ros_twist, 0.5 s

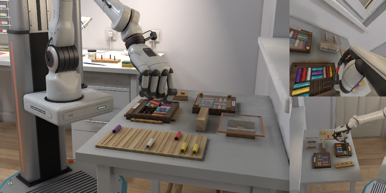R 618 -8 58, 0 -1 -100, 100 -8 1, 21, tips 25 38 155, 24 95 156, 9 64 89, -14 61 80, -31 59 73. Base. Camera 1339 -787 377, -68 68 -27, 71 71 1

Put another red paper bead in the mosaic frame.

twist: {linear: {x: -0.108, y: 0.078, z: -0.002}, angular: {x: 0.01, y: 0.00, z: 0.73}}
gripper: {position: 0.006}
thumb: {thumb_x: 0.000, thumb_y: 0.000, thumb_z: 0.000}
index: {index_x: 0.000, index_y: 0.000, index_z: 0.000}
middle: {middle_x: 0.000, middle_y: 0.000, middle_z: 0.000}
ring: {ring_x: 0.000, ring_y: 0.000, ring_z: 0.000}
little: {little_x: 0.000, little_y: 0.000, little_z: 0.000}
cmd_vel: {linear: {x: 0.000, y: 0.000}, angular: {z: 0.000}}
